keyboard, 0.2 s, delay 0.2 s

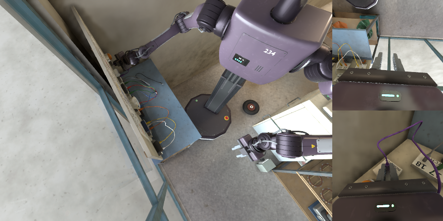R -386 914 656, -74 61 27, 38 72 -58, 11. L 328 841 52, -26 96 -13, 46 0 -89, 30. Base. Camera 1125, -4 95 32, 100 4 0

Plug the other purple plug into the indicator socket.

R> s3 e4 l1 x11
